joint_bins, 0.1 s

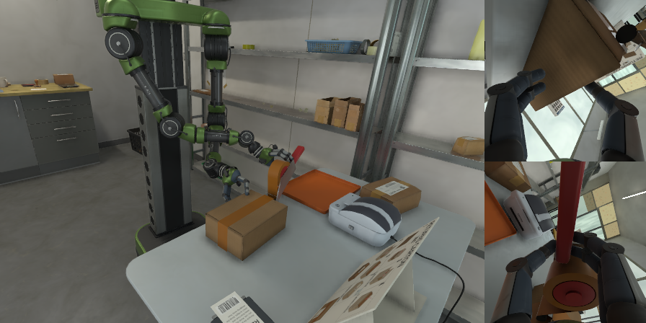R joints -54 21 65 -30 -40 61, 591 277 205, 96 27 2, 7 -30 95, 16, tips 0 -18 146, 12 17 146, -12 12 144. L joints -36 -8 77 -116 -53 -18, 551 35 88, 88 -25 -40, 46 59 66, 59, tips 0 38 146, 12 -38 146, -12 -38 147. Torso joints 618. Base. Camera 1328 -575 666, -72 57 -39, 61 79 4

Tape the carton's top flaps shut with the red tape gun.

128 129 126 126 127 130 1 128 129 127 128 128 128 128 128 128 128 128 128 128 128 128 90 128 128 128 128 128 128 128 128 128 128 128 128 128
